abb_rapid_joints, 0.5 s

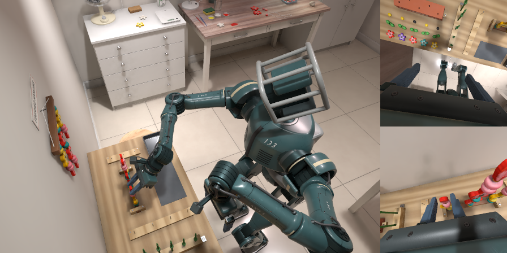R joints 83 26 -82 90 43 -75 -112, 635 -87 172, 71 0 -71, -2 -100 -1, 31. L joints 130 43 -98 95 121 -107 54, 416 206 369, 0 0 -100, 0 -100 0, 110. Torso joints 356. Base. Camera 633 484 1165, -27 -59 -76, -91 40 0
T_ROB_R: MoveAbsJ [83.0,25.6,-82.3,89.8,42.8,-75.2,-111.5], vmax, fine, tool0;
T_ROB_R: g_MoveTo 31.4;
T_ROB_L: MoveAbsJ [129.5,43.3,-97.8,95.0,120.8,-106.8,54.5], vmax, fine, tool0;
T_ROB_L: g_MoveTo 110.0;
Set_torso [355.9];
Set_base [0.0,0.0,0.0];

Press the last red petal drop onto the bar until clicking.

T_ROB_R: MoveAbsJ [87.7,30.4,-78.4,108.0,47.8,-89.0,-105.1], vmax, fine, tool0;
T_ROB_R: g_MoveTo 70.4;
Set_base [-0.2,0.1,0.0];
